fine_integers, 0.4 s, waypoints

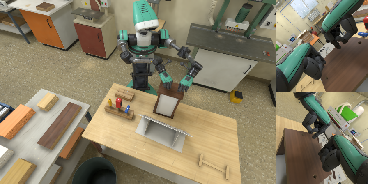R 677 122 368, 27 13 -95, 86 42 30, 0, tips 21 44 81, 17 47 124, 6 44 74, -10 40 66, -22 39 60. L 713 196 370, 22 -22 -95, -68 66 -32, 0, tips 21 -44 80, 18 -45 123, 6 -44 74, -10 -40 66, -22 -39 60. Base. Camera 1329 -201 1209, -60 8 -80, 9 100 3
67750,12234,36798,15626,25066,3829,0,2105,4427,8054,1726,4733,12437,631,4375,7400,-1024,4025,6603,-2220,3875,5972,71334,19554,36956,-11559,27563,-4497,0,2131,-4412,8049,1771,-4485,12342,609,-4360,7448,-987,-4043,6572,-2247,-3883,5998,0,0,0

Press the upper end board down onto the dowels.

68928,14787,36752,15630,25013,3897,0,2203,4473,8101,1682,4790,12519,629,4375,7391,-1042,4008,6669,-2215,3791,5975,72560,22031,36748,-11586,27604,-4448,5,2144,-4369,8076,1671,-4785,12442,610,-4399,7457,-989,-4043,6564,-2171,-3821,6078,9,-2,1
